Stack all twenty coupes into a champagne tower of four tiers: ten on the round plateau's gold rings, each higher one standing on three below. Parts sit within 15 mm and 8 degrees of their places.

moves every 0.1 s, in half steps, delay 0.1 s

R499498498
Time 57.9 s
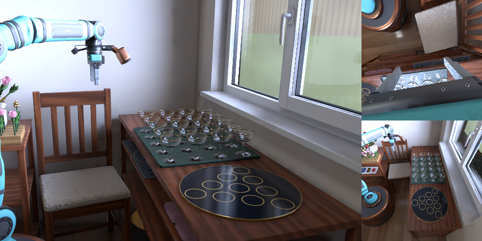C515 R402569647500600500463500593110

B502501496
B508502487
B517503474
B526505461
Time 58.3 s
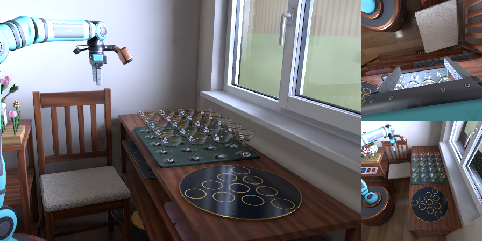C515 R409569646500600500466500594110

B534506448
R499496498 B541507438
B547507429
B551508423
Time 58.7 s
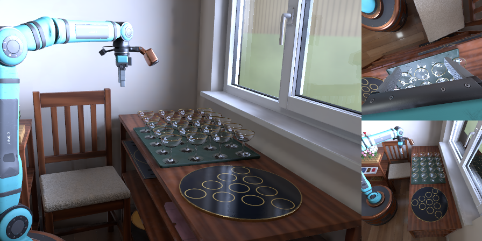C515 R445569638500600500482500598110

B553508419
B554508418
B553508419
B551508422
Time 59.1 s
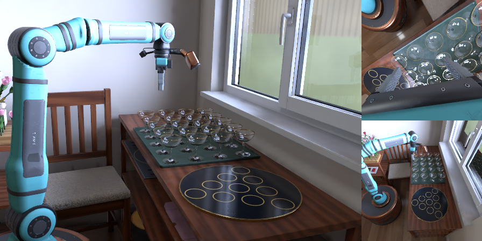C515 R485569621500600500502500600110

B547507427
B542506435
B535506446
B527505458
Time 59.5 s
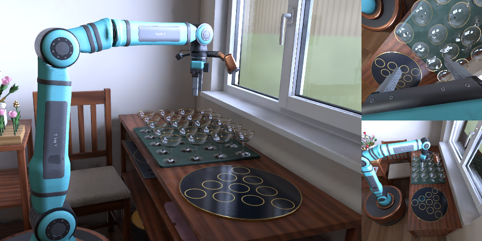C515 R521569596500600500521500598110

B519504470
B510502484
hold
hold
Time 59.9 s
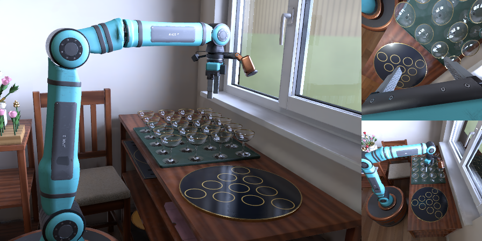C515 R533569585500600500528500596110

hold
hold
hold
hold
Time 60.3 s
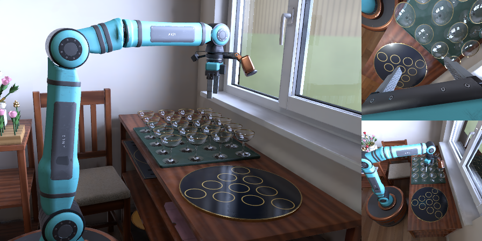C515 R533569585500600500528500596110

R496498499
R490504499
R482514499500502500500
R463532500500504500500
R446548501500506500500
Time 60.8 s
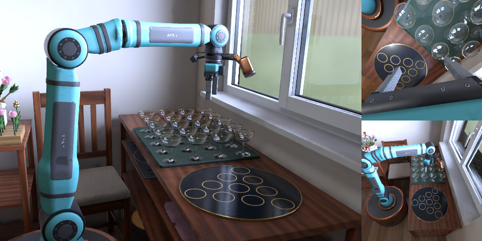C515 R530572586500600500529500596110

R427568502500508500500
R416578501501510498500
R410586501501514498500
R408588503500514500500
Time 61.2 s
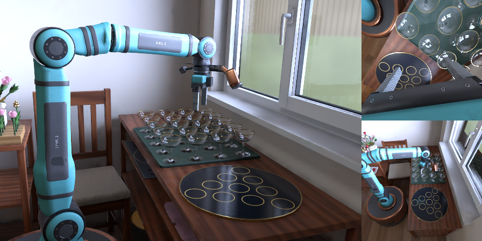C515 R516585586500600500535500594110

R408588503500514500500
R408588503502512501500
R416578501502510501500
R429566501500508500500
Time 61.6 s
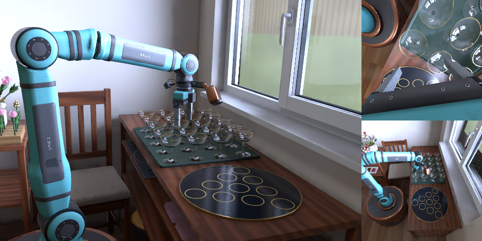C515 R500601587500600500542500591110

R448546500500506500500
R465530500500504500500
R482514499
hold
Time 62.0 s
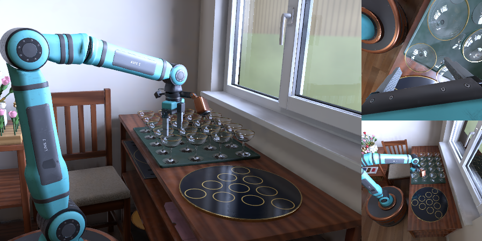C515 R493608587500600500545500589110

hold
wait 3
R496496499
hold
R496494499
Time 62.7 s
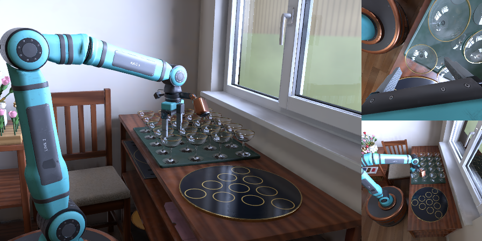C515 R493608587500600500545500589110

R496496499
hold
hold
hold
R496512499
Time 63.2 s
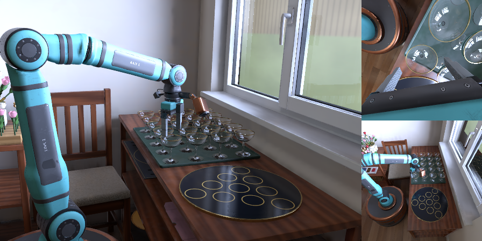C515 R493608587500600500545500589110

R496528499
R494540498
R496540499
R496534499
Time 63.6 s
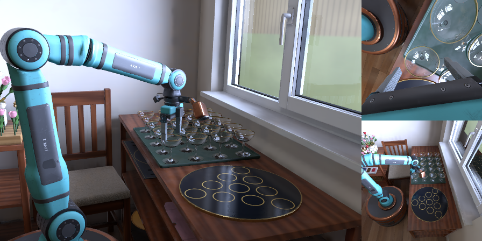C515 R492614587500600500545500589110

R498522499
R498510499
hold
hold
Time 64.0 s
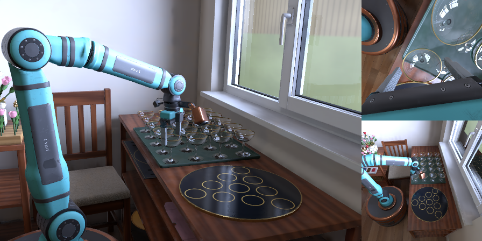C515 R492618587500600500545500589110

R496498499500500500472
hold
hold
R499498498
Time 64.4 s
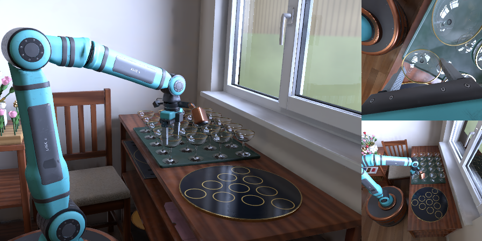C515 R492618587500600500545500589087

R499496498
R499486498
R499474498
R505450489
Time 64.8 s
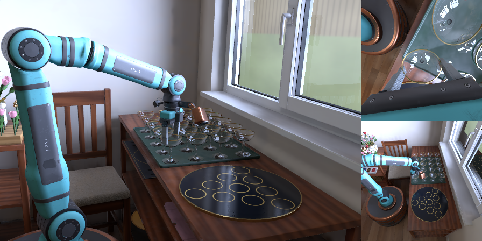C515 R492617587500600500545500589087

R515434475
R533428451
R549436429
R565452410
